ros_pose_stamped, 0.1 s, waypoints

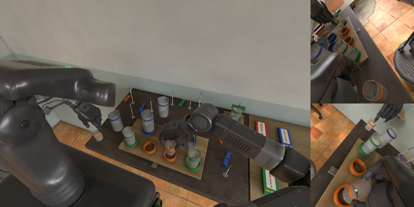R 327 -89 97, 0 0 -100, 0 100 0, 21, tips 15 21 124, 15 71 125, 6 45 63, -10 43 56, -22 42 51. L 291 278 91, 0 0 -100, 0 100 0, 39, tips 15 -9 125, 15 -84 126, 6 -44 74, -10 -40 66, -22 -39 59. Base. Camera -5 -198 652, 66 32 -68, 39 -92 -6
right_pose: {position: {x: 0.3273, y: -0.0892, z: 0.0968}, orientation: {x: 0.001, y: -1.000, z: 0.002, w: 0.001}}
right_gripper: {position: 0.0213}
right_thumb: {thumb_x: 0.0150, thumb_y: 0.0215, thumb_z: 0.1242}
right_index: {index_x: 0.0149, index_y: 0.0709, index_z: 0.1251}
right_middle: {middle_x: 0.0065, middle_y: 0.0447, middle_z: 0.0625}
right_ring: {ring_x: -0.0100, ring_y: 0.0431, ring_z: 0.0559}
right_little: {little_x: -0.0219, little_y: 0.0421, little_z: 0.0511}
left_pose: {position: {x: 0.2914, y: 0.2779, z: 0.0906}, orientation: {x: 0.002, y: 1.000, z: -0.001, w: 0.001}}
left_gripper: {position: 0.0393}
left_thumb: {thumb_x: 0.0149, thumb_y: -0.0093, thumb_z: 0.1246}
left_index: {index_x: 0.0147, index_y: -0.0836, index_z: 0.1257}
left_middle: {middle_x: 0.0065, middle_y: -0.0438, middle_z: 0.0740}
left_ring: {ring_x: -0.0098, ring_y: -0.0404, ring_z: 0.0659}
left_little: {little_x: -0.0216, little_y: -0.0394, little_z: 0.0592}
base: {forward: 0.0000, left: 0.0000, turn_left: 0.000}

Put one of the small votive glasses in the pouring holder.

right_pose: {position: {x: 0.3268, y: -0.0895, z: 0.0773}, orientation: {x: -0.003, y: -1.000, z: -0.001, w: 0.001}}
right_gripper: {position: 0.0067}
right_thumb: {thumb_x: 0.0162, thumb_y: 0.0385, thumb_z: 0.1202}
right_index: {index_x: 0.0173, index_y: 0.0534, index_z: 0.1204}
right_middle: {middle_x: 0.0065, middle_y: 0.0449, middle_z: 0.0634}
right_ring: {ring_x: -0.0101, ring_y: 0.0434, ring_z: 0.0557}
right_little: {little_x: -0.0212, little_y: 0.0411, little_z: 0.0510}
left_pose: {position: {x: 0.2921, y: 0.2772, z: 0.0656}, orientation: {x: 0.002, y: 1.000, z: 0.000, w: 0.000}}
left_gripper: {position: 0.0367}
left_thumb: {thumb_x: 0.0149, thumb_y: -0.0109, thumb_z: 0.1246}
left_index: {index_x: 0.0147, index_y: -0.0817, index_z: 0.1257}
left_middle: {middle_x: 0.0065, middle_y: -0.0438, middle_z: 0.0725}
left_ring: {ring_x: -0.0099, ring_y: -0.0413, ring_z: 0.0652}
left_little: {little_x: -0.0217, little_y: -0.0396, little_z: 0.0591}
base: {forward: 0.0001, left: 0.0001, turn_left: 0.000}
